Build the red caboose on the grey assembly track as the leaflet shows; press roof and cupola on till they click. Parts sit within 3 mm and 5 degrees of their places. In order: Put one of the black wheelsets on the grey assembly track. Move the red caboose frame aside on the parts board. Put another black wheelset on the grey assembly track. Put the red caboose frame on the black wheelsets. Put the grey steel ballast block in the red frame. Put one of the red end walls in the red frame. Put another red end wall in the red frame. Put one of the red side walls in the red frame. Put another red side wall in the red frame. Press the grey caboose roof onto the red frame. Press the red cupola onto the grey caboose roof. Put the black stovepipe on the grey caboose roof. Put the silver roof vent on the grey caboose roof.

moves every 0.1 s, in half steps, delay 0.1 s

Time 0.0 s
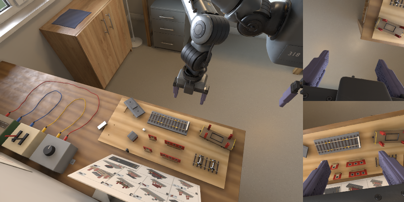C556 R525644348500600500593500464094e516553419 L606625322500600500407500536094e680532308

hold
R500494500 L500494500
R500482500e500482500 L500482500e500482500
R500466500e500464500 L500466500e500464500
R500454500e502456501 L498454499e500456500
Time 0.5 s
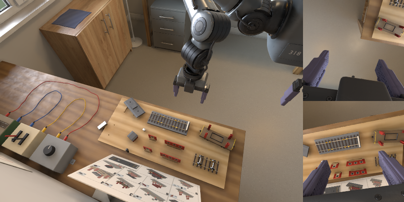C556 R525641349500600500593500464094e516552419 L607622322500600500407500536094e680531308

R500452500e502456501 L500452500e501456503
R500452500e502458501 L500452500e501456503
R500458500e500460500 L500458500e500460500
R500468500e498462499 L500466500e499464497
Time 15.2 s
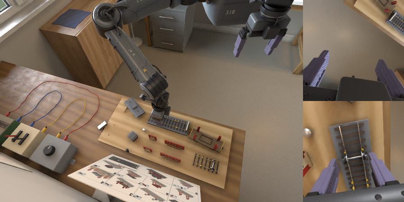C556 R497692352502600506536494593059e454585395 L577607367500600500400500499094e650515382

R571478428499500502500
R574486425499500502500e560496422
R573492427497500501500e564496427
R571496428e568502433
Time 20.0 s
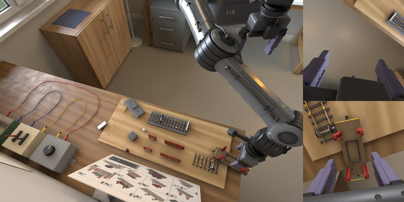C556 R572685300490599506551500586068e540589352 L577607367500600500400500499094e650515382

R497522501
R496540503
R496548505
R495548502
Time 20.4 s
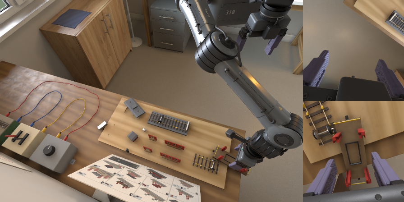C556 R571690301490599506551499586068e541592352 L577607367500600500400500499094e650515382

R495546502
R497538501
R497522501
R498506499
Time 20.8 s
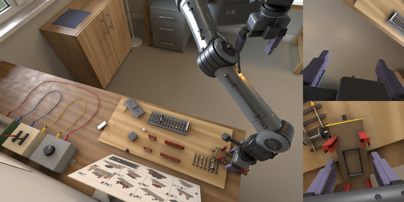C556 R570700301491599506551499586068e544599354 L577607367500600500400500499094e650515382

hold
R502500501498500499460
R500500500498500499460
R498500499500500500460
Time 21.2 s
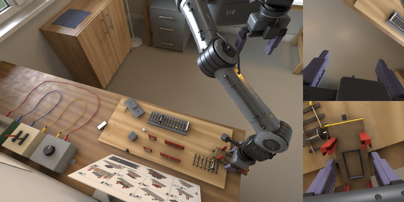C556 R570701301491599506551500586068e543599354 L577607367500600500400500499094e650515382

hold
R502500501500500500460
R500500500500500500490
R500500500500500500490
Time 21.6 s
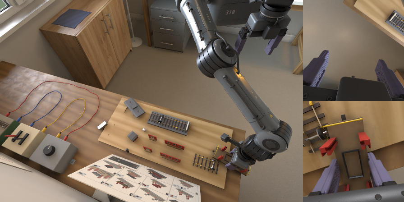C556 R570701301491599506551500586053e543599354 L577607367500600500400500499094e650515382

R500500500500500500490
hold
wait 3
R499474502
R494452508
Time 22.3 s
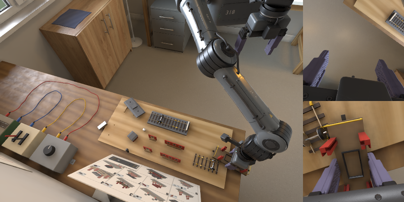C556 R570700301491599506551500586053e543599354 L577607367500600500400500499094e650515382

R477454524497494496500
R466468548497490492500
R457484561496488489500
R452508568494486488500
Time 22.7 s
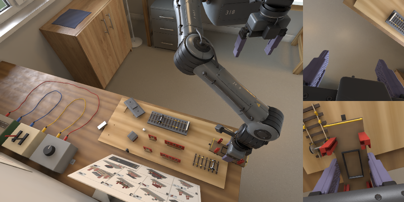C556 R565691309494600502547500588053e524591351 L577607367500600500400500499094e650515382

R459528562496488489500
R475536539499492493500
R490532515
R498524504
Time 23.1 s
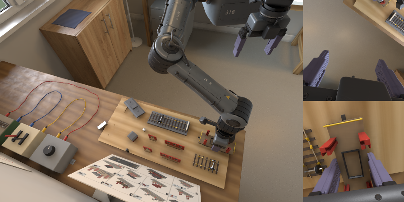C556 R557697319501600500540500592053e504593355 L577607367500600500400500499094e650515382

R500514500
R500506500
hold
hold
hold
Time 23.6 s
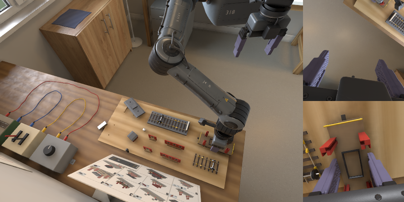C556 R557700320500600500540500592053e504595356 L577607367500600500400500499094e650515382

R500502500500500500511
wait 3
R500500500
hold
hold
R499478497
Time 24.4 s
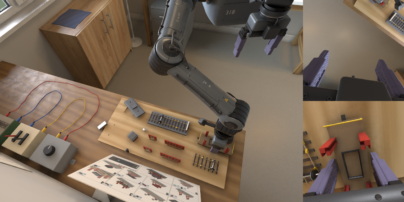C556 R557700320500600500540500592064e504595356 L577607367500600500400500499094e650515382

R497456492
R490448466500498500500
R484454441
R479470423500496500500
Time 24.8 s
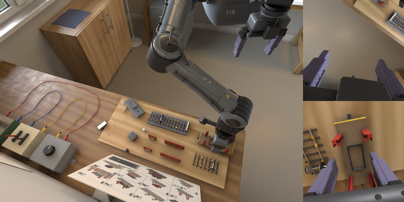C556 R556692316501600500539500592064e503591355 L577607367500600500400500499094e650515382

R477490418
R481508433500498500500
R488520452499498502500
R493522474499498502500
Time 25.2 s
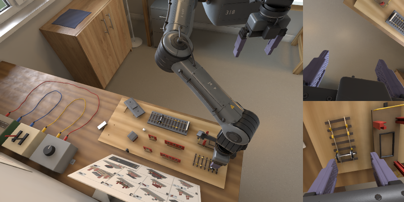C556 R552689300501600500537500593064e510589353 L577607367500600500400500499094e650515382

R498516490
R497508496
R498504499
hold
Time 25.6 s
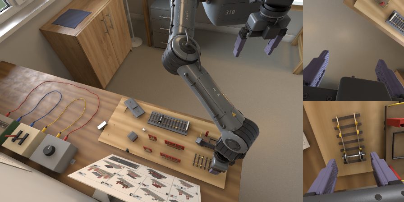C556 R550693296500600500536500593064e515592353 L577607367500600500400500499094e650515382

hold
R499514502
R499528502
R501532503
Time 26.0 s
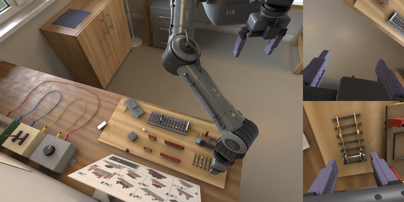C556 R550694296500600500537500593064e515593353 L577607367500600500400500499094e650515382

R500528500
R501516498
hold
R500500500
